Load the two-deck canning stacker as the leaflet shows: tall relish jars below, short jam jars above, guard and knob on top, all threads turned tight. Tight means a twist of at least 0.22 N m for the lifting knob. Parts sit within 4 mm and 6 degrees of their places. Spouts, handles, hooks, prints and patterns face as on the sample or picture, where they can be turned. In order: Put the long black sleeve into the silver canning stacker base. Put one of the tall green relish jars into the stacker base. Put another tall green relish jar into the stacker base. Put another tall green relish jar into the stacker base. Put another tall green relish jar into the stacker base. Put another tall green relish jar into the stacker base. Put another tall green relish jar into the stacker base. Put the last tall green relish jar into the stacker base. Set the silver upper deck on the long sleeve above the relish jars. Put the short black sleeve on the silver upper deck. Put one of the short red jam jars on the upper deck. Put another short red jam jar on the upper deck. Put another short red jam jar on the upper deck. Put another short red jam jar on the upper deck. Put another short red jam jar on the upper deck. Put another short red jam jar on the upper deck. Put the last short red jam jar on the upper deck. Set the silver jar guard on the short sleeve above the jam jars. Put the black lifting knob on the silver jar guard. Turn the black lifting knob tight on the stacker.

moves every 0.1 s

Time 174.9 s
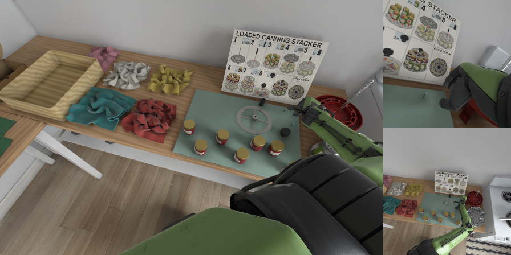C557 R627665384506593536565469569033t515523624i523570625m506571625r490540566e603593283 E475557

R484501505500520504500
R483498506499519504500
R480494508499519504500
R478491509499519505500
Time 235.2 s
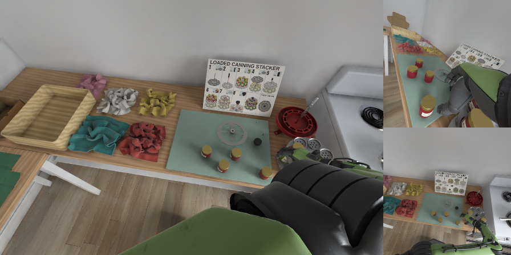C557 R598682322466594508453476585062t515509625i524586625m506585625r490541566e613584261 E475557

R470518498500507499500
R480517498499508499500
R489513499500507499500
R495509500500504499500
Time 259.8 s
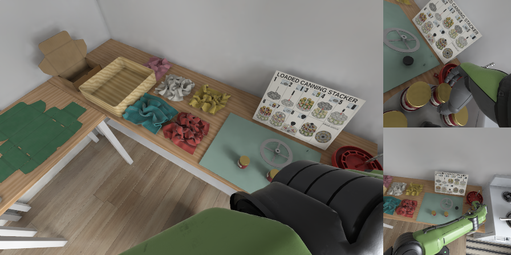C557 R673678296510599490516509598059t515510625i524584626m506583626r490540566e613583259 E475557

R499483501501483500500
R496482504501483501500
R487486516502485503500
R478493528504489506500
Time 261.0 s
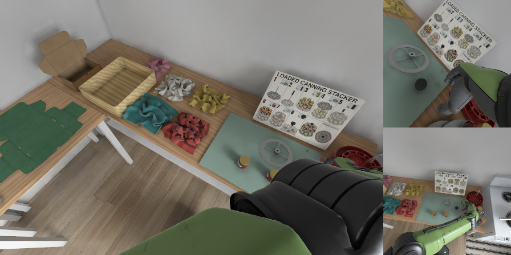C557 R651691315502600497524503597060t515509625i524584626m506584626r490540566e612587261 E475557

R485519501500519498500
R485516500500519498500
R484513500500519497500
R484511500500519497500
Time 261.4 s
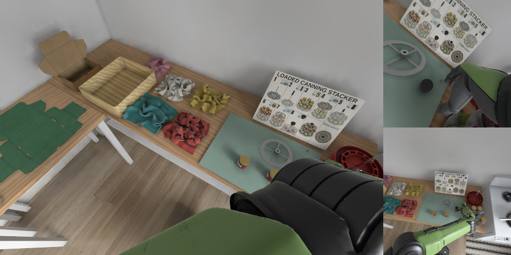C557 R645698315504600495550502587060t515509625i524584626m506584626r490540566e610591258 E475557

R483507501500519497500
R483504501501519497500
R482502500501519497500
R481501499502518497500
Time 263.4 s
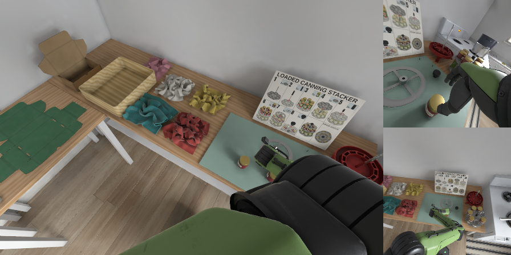C557 R599689318514599509598488482060t515509625i524584626m506584626r490540566e593612257 E475557

hold
hold
hold
R499503500500502500500
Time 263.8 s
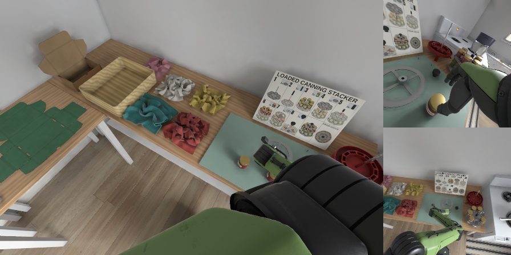C557 R599690318514599509597488478060t515509625i524584626m506584626r490540566e592613257 E475557

R499507500500505500500
R500513500500508500500
R500518500500511500500
R500521500500512500500
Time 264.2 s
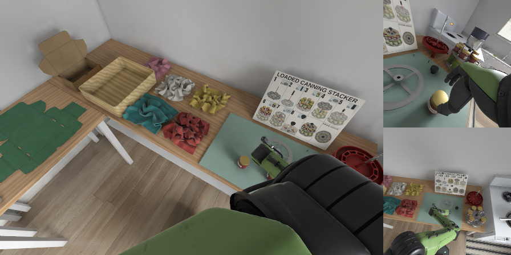C557 R599696318515599507593489466060t515509625i524584626m506584626r490540566e587617260 E475557

R500521501500512500500
R499519500500511500500
R499516500500509500500
R499512500500506500500
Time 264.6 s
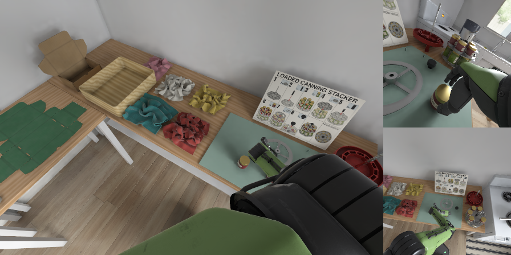C557 R599703318516599505587488453060t515509625i524584626m506584626r490540566e580621264 E475557

R500507500500504500500
R500503500
R500501500
hold
Rt500504500i500497500m500495500
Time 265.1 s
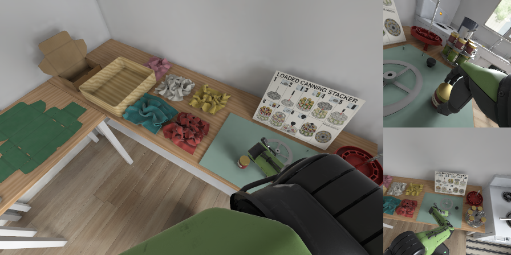C557 R599705318516599505586488451060t515509625i524584626m506584626r490540566e579622266 E475557

Ri500496500
Rt500504500m500495500
Rt500504500i500496500m500494500
Rt500504500i500495500m500494500
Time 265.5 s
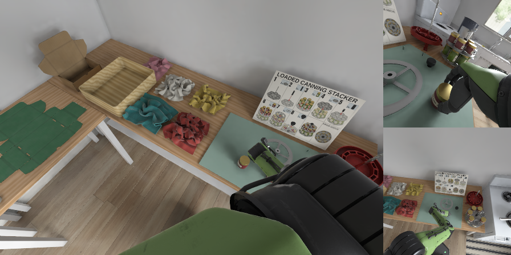C557 R599705318516599505586488451051t515514625i524580626m506578626r490540566e579622266 E475557

Rt500504500i500494500m500494500
Rt500504500i500494500m500500499
Rt500499499i500497499
Rt500506499i499497499m500495499r500500499
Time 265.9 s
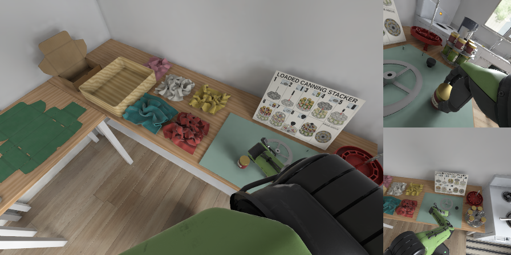C557 R599705318516599505586488451046t515515625i524575626m506576625r490540566e579622266 E475557

Rt501513498i499494499m500491498r500500497
Rt501519497i499492499m500490498
Ri499492499r500500497
Rt501519497i499491499m500491498r500500497
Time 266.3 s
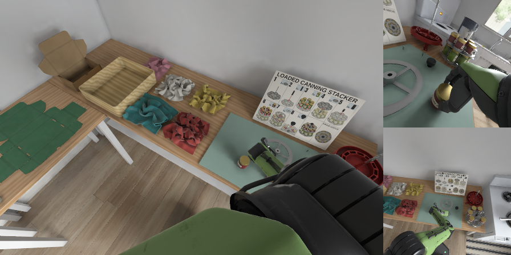C557 R599705318516599505586488451043t515516624i524574625m506574625r490540563e579622266 E475557

Rt501518497
Ri499491498m500490497r500500497
R500499500
R500494500500497500500r500501497
R500488500500494500500
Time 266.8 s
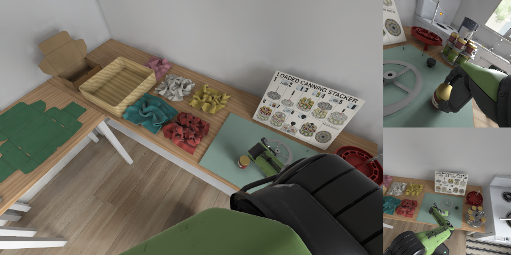C557 R599704318516599505587488452043t515516624i524574625m506573625r490540559e579622265 E475557

R501480500500490500500
R502476500500486500500r500501498
R506478504500483501500
R510485508500481501500
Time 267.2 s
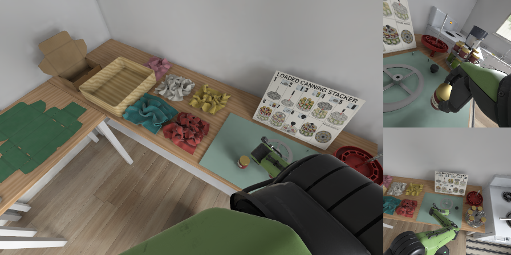C557 R600695319514599508594489469043t515516624i524574625m506573625r490542557e587617260 E475557

R514491513500481501500r500501499
R516495515500481501500
R517498517500481501500
R518499517500480501500
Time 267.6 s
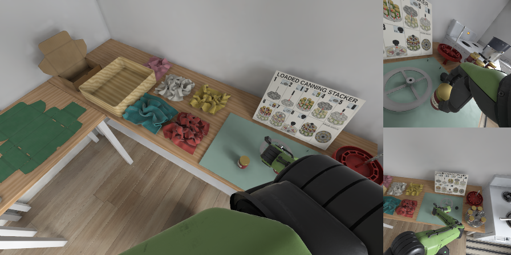C557 R606693325510599511599490496043t515516624i524574625m506573625r490543556e595610259 E475557

R517499517500480501500
R516499517500480501500
R514499517500481501500
R514498516500481501500
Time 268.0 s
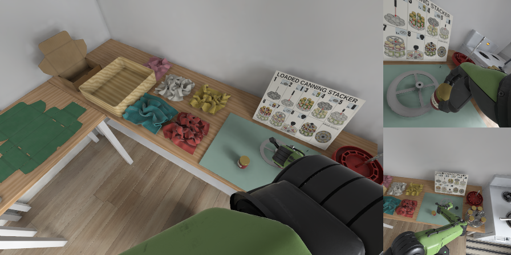C557 R612693332505599513597492524043t515516624i524574625m506573625r490543556e600605261 E475557

R513498516500481501500
R512497515500480501500
R511496514500480501500
R510496512500481500500
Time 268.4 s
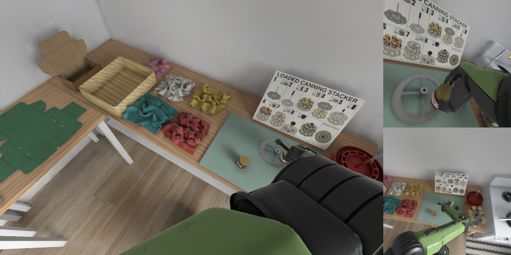C557 R617693338501599514586493550043t515516624i524574625m506573625r490543556e604599263 E475557

R509496511500481500500
R508495510500481500500
R507494509500480500500
R507494507500480500500
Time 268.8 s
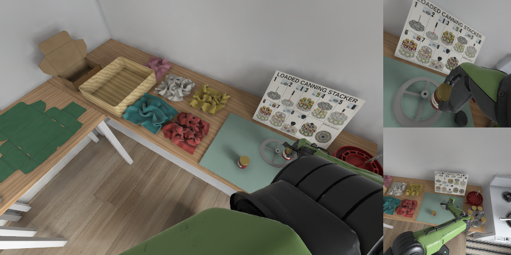C557 R621691342497599513569493572043t515516624i524574625m506573625r490543556e607595264 E475557

R506494505500481500500
R506493503500481500500
R505493502500481500500
R505492500501481500500
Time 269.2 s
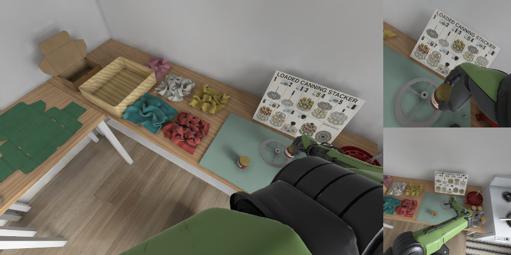C557 R623689344494599511546493588043t515516624i524574625m506573625r490543556e610590266 E475557

R504492498501481500500
R504491496501480500500
R505490494501480500500
R505489492501481500500
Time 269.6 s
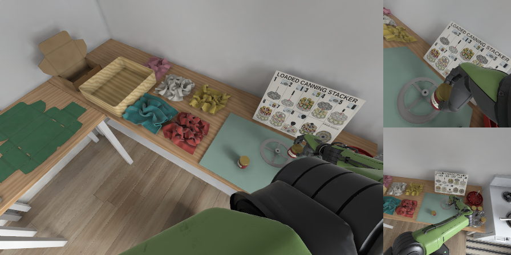C557 R625686343491599510523493597043t515516624i524574625m506573625r490543556e612586267 E475557

R505488491500481500500
R505487489500481500500
R506487487500480500500
R506485486501480500500
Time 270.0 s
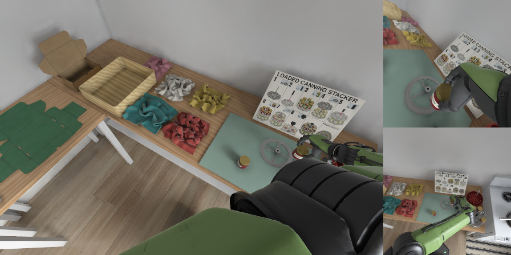C557 R627680338488599507492492599043t515516624i524574625m506573625r490543556e613581269 E475557

R506484484501481500500
R506483483501481500500
R507481481501481500500
R508480480500481501500
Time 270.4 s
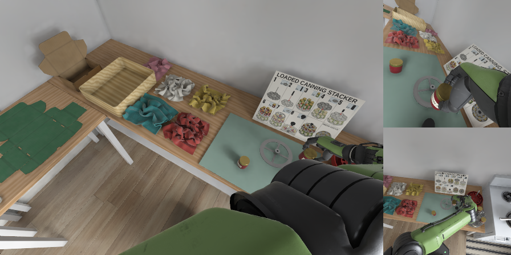C557 R630674331487599505465491593043t515516624i524574625m506573625r490543556e615578270 E475557

R508479481500481501500
R507479481501482501500
R506481483501484501500
R504483487500488501500
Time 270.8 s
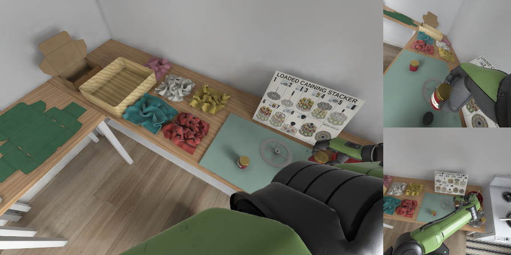C557 R633666323485599503443489581043t515516624i524574625m506573625r490543556e616574271 E475557

R502488491500492501500
R501492494500494501500
hold
R500498499
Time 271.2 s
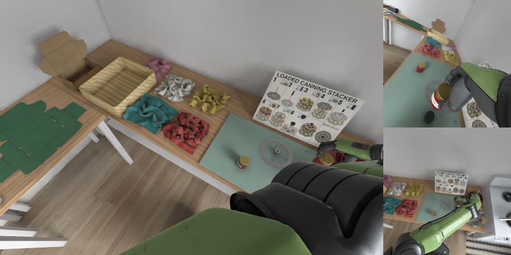C557 R634663320484599501436489576043t515516624i524574625m506573625r490543556e616572272 E475557

hold
hold
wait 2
B500500492
B500500477
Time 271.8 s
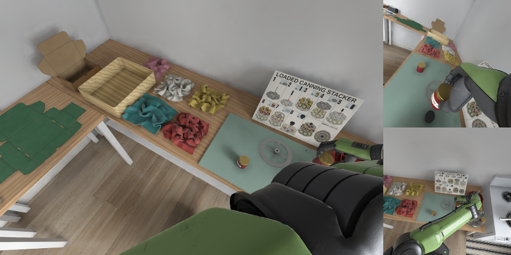C557 R634663320484599501436489576043t515516624i524574625m506573625r490543556e616572273 E475557

R501499499 B500500458
R502499497 B500500444
B500500434
R501500498 B500500428
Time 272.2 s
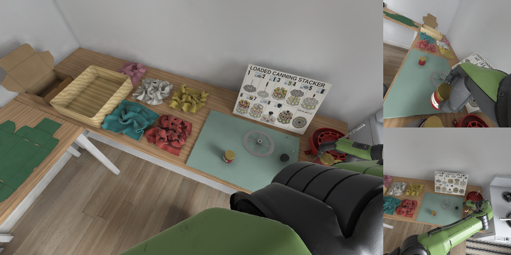C557 R634663320484599501436489576043t515516624i524574625m506573625r490543556e614572275 E475557

B500500427
B500500430
B500500438
B500500450
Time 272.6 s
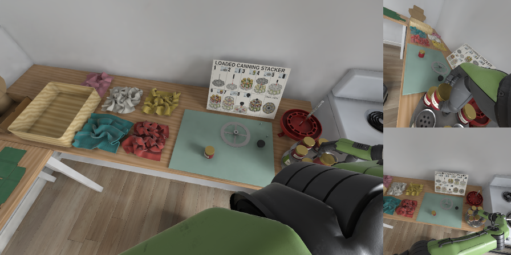C557 R634663320484599501436488576043t515516624i524574625m506573625r490543556e616572272 E475557

B500500465
B500500482
R498499502
R498499503t502518497i499493499m499490497
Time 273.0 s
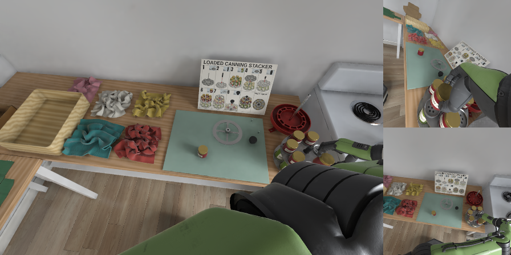C557 R634663320483599501436488576043t515516624i524574625m506573625r490543556e616572272 E475557

hold
hold
R500500499
hold
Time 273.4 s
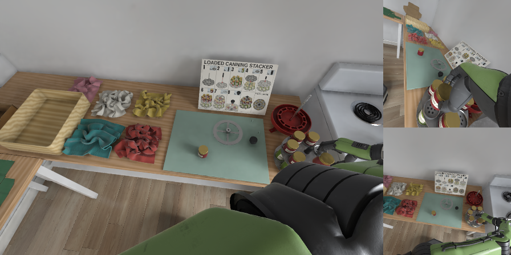C557 R634663321484599501436488576043t516516624i524574625m505573625r490543556e616572272 E475557

hold
hold
R498505500500503500500t500518497
R497511500500506499500
R498517501501509499500
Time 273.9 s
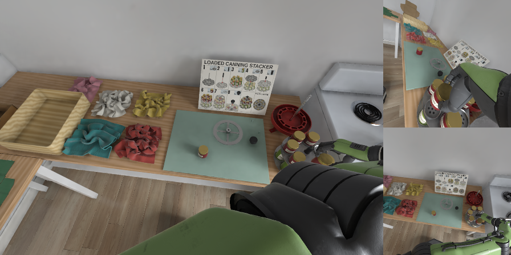C557 R633665321484599502439489578043t516516624i524574625m505573625r490543556e616573271 E475557

R499519501501511499500
R500521500500514499500
R500521500500514499500
R500518500500512500500
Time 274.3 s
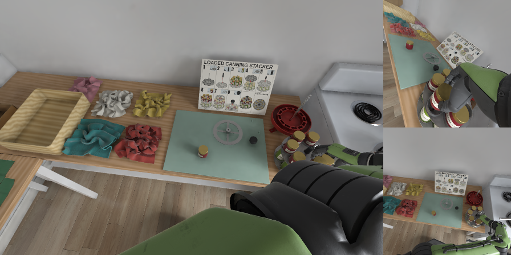C557 R633673321486599505454489588043t516516624i524574625m505573625r490543556e615579267 E475557

R500515500500510500500
R500512500500509500500
R500510500500507500500
R500508500500505499500
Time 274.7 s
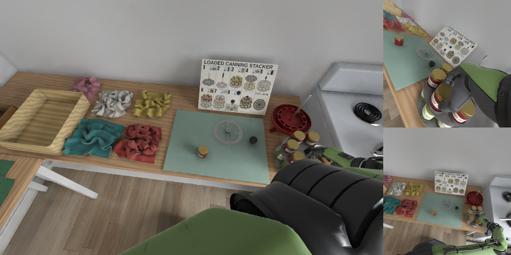C557 R633679321486599507465489593043t516516624i524574625m505573625r490543556e613583265 E475557

R500506500500504499500t499514498i500494499m500492497
Rt500505500i500498500m500497500
Rt500499500i500501500m500501500
Rt501498500i500503500m500502500
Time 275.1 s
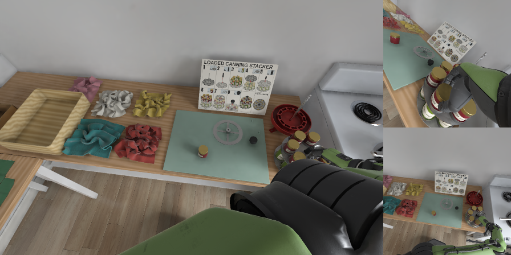C557 R634681321487599507469489594045t515515625i524575626m505574626r490543556e613584264 E475557

Rt500497500i500504500m500503500
Rt500496500i500504500m500504500
Rt500495500i500506500m500508500r500498504
Rt500498500r500497506
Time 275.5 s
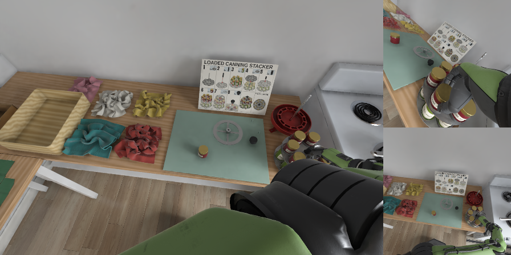C557 R634681321487599507469489594052t515511625i524579626m505578625r490543556e613584264 E475557

Rm501504500r500497507
Rr500499506
hold
Rr500501503
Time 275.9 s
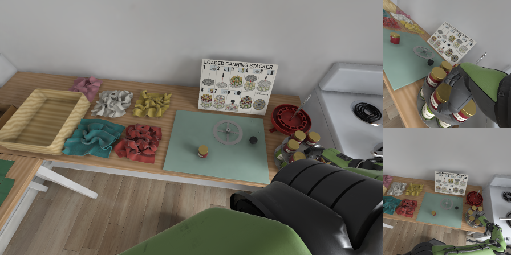C557 R634681321487599507468489594058t515510625i524583625m506583625r490540564e613584264 E475557

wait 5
R499500500
hold
hold
hold
R500495500500497500500
R500490500500494500500t500499500i499502500m500502500
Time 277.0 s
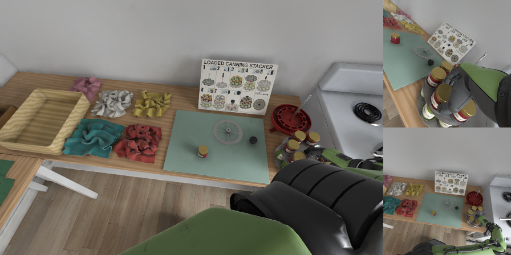C557 R633680321487599507467489594058t515510625i524583625m506583625r490540566e613583264 E475557

R500483500500489500500
R497479501500486501500
R487478503499486505500
R474482505497489509500
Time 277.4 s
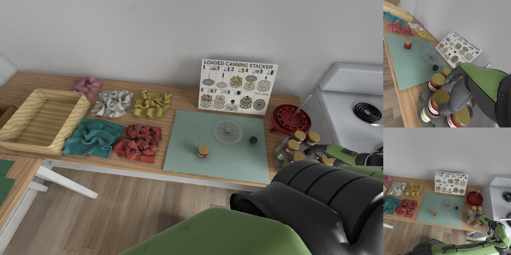C557 R631672322484599504452488587060t515509625i523584625m506585625r490540566e615578268 E475557

R464494507496498512500
R459506509495507513500
R459513510495513513500
R462514510495515512500
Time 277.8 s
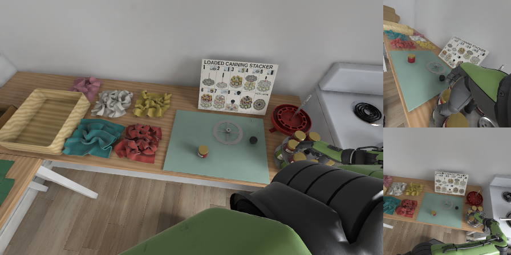C557 R615673325467594499459486590061t515509625i523585625m506585625r490540566e615578268 E475557

R467514511495516511500
R469514511495517510500
R472514512495517509500
R474513512495517509500
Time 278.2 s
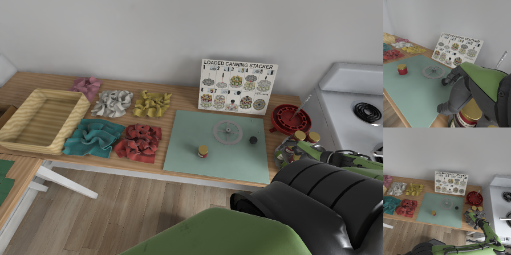C557 R602679330453588502483489598061t515509625i523585625m506585625r490540566e613584265 E475557

R476512512495517508500
R478512512495517508500
R481512512496518507500
R484512511495518507500
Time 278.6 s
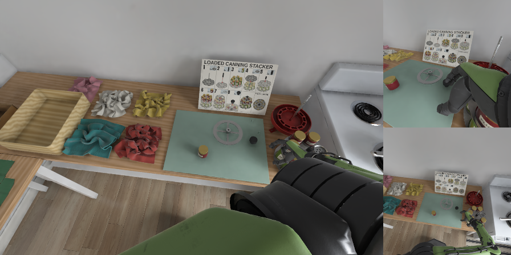C557 R592683335445583509509495599061t515509625i523585625m506585625r490540566e610590261 E475557

R485511511495518506500
R487511511495518506500
R489511511495518506500
R491512509495518506500
